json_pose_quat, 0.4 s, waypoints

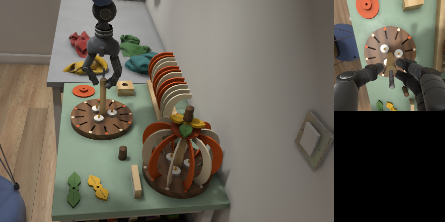R 635 -77 183, 0 1 -100, 99 -17 0, 26, tips 0 -25 177, 15 24 178, -15 24 178. Base. Camera 580 -1170 830, 23 79 -57, 97 -19 13
{"arm": {"position": [0.635, -0.077, 0.183], "rotation": [0.002, -0.764, -0.645, -0.002], "gripper": 0.026, "thumb": [0.000, -0.025, 0.177], "index": [0.015, 0.024, 0.178], "middle": [-0.015, 0.024, 0.178]}, "base": [0.000, 0.000, 0.000]}

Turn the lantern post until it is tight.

{"arm": {"position": [0.635, -0.078, 0.184], "rotation": [0.002, -0.765, -0.644, -0.002], "gripper": 0.017, "thumb": [0.000, -0.020, 0.177], "index": [0.015, 0.018, 0.178], "middle": [-0.015, 0.019, 0.178]}}
